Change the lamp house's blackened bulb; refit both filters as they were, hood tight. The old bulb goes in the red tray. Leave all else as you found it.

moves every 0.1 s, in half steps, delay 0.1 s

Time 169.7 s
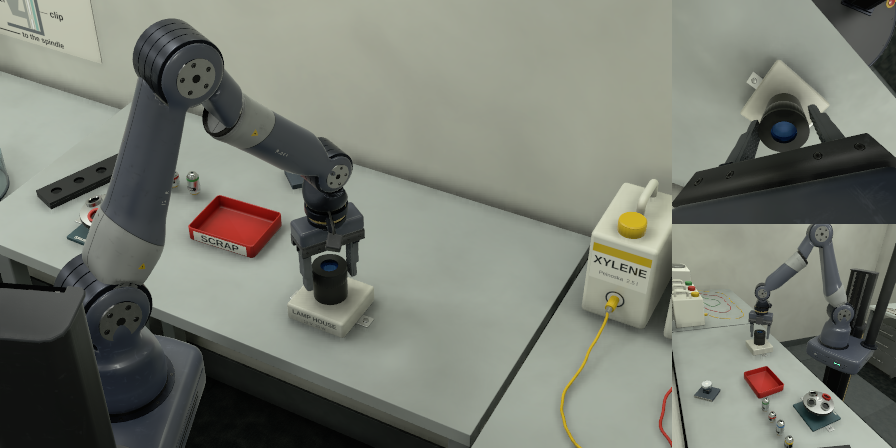C539 R488810596500600500406500467069e443687566

R499500499500564500500
R500500500500524500500
R500500500500506500500
hold
hold
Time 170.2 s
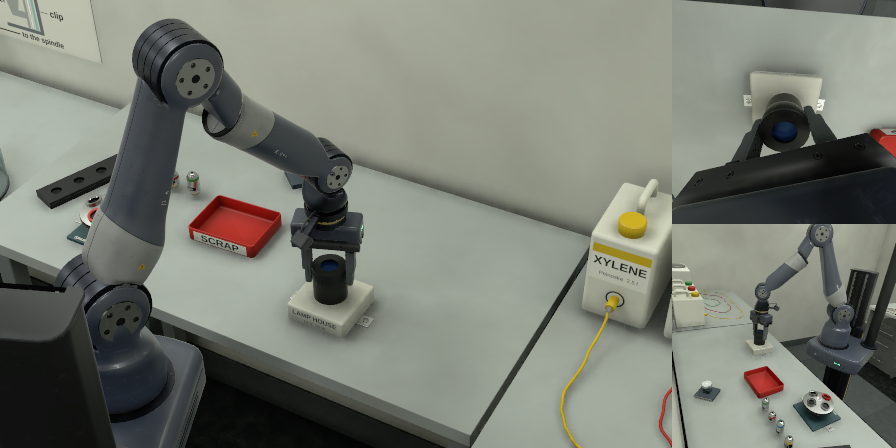C539 R488810596500600500402500518057e443686566

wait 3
R500500500500452500500
R500500500500406500500
R500500500499390499500
R500500500499388499500
R499500499499388499500
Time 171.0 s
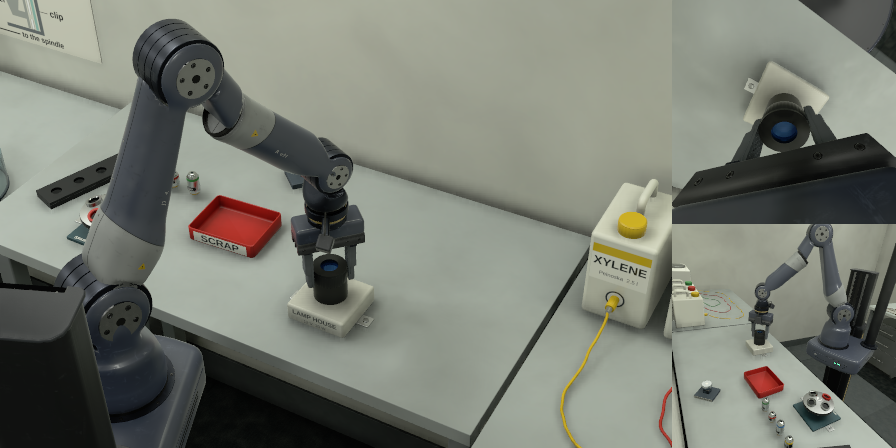C539 R488810596500600500407500464057e443686566

R499500499499388499500
R499500499500388497500
R499500499500388497500
R499500499500388497500
R499500499500388497500
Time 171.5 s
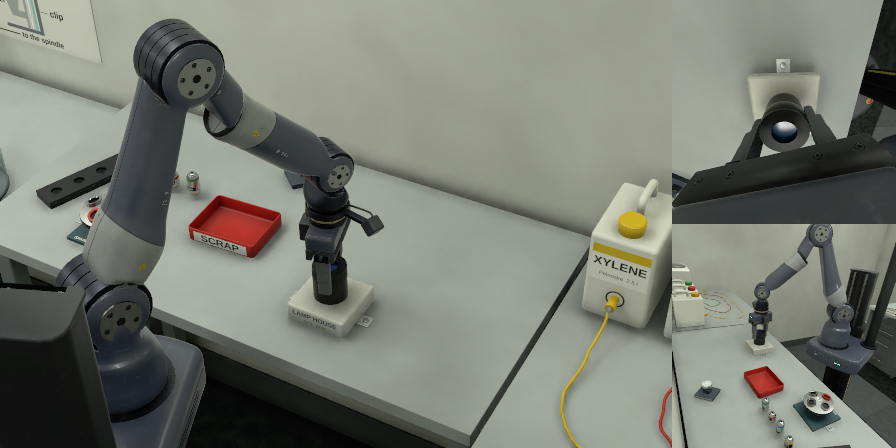C539 R488810597499600500485500401057e443687566

R497500497500388497500
R497500497500390497500
R497500497499388499500
R497500497499388499500
R497500497499388499500
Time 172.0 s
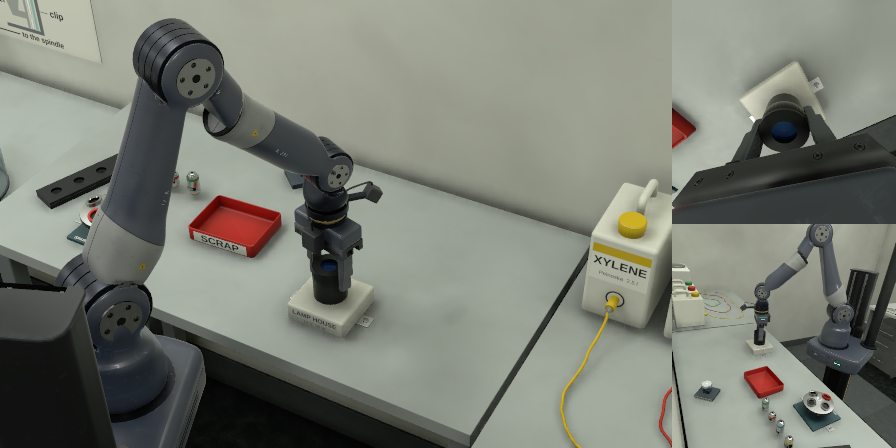C539 R488810597500600500578500437057e443686566

R499500496499388499500
R499500496500388497500
R499500496500390497500
R499500496500388497500
R500500497500386497500
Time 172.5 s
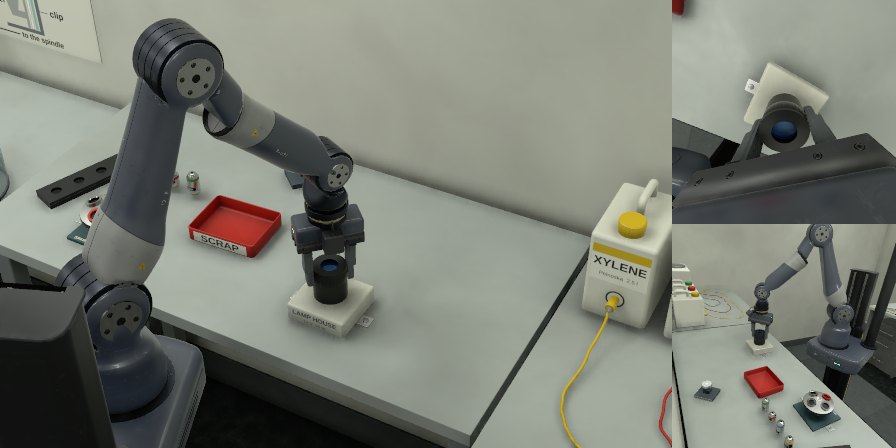C539 R487810597499600500594501535057e443686566

R502500496500388497500
R502500496500388497500
R502500496500388497500
R501500499501394499500
R501500499501434499500
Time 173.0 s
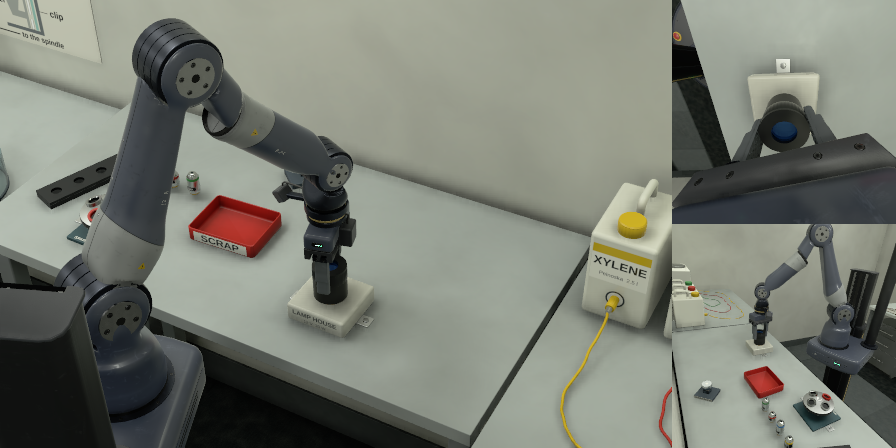C539 R487810597499600499516501599057e443686566

R501500499501482499512
R501500499501542499500
R501500499501588499500
R500498500501608499500
R500498500500612500500
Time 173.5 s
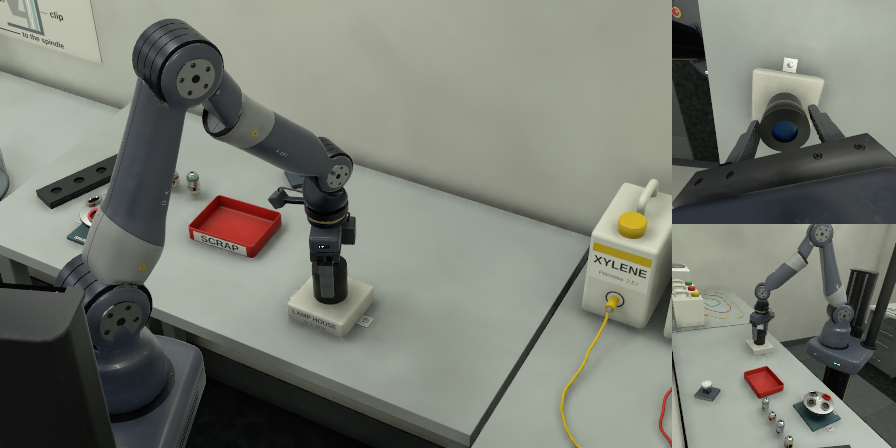C539 R488810596500600500519500598069e443686566

R499500499500612500500
R499500499500612500500
R500500500501612501500
R500498500501612501500
R499500499500610500500
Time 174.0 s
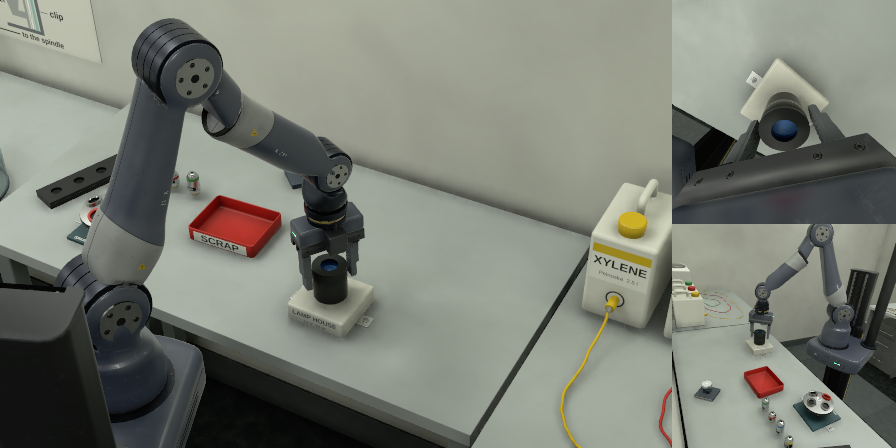C539 R488810596500600500595500532069e443686566

R499500499500610500500
R500500500500612500500
R500498500500612500500
R499498501500612500500
R500500500501612501500
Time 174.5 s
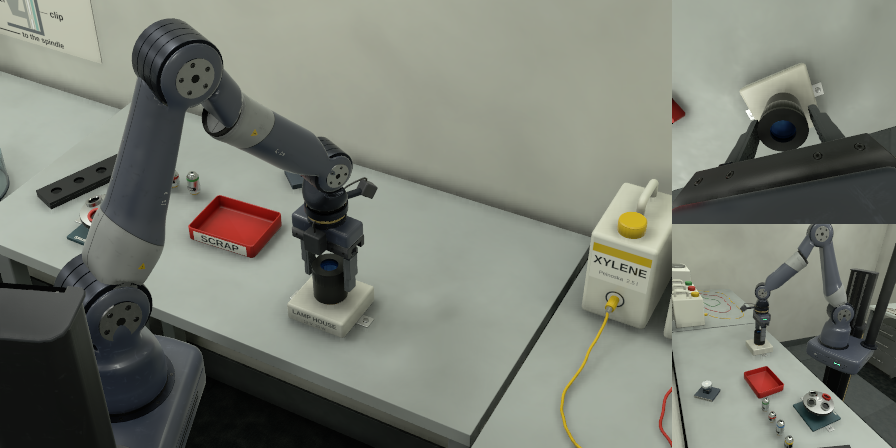C539 R488810596500600500575500434069e443686566

R500500500503612500500
R499500499500612500500
R499498499500612500500
R500500500500610500500
R500500500501612501500
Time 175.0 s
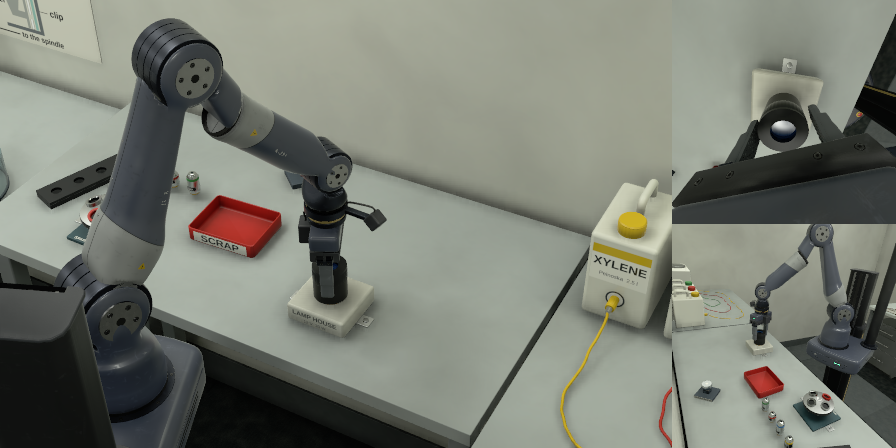C539 R488810596500600500481500402069e442686566

R499500499501612501500
R499498499500612500500
R500498500500604500478
R500500500500566500500
R500500500500524500500
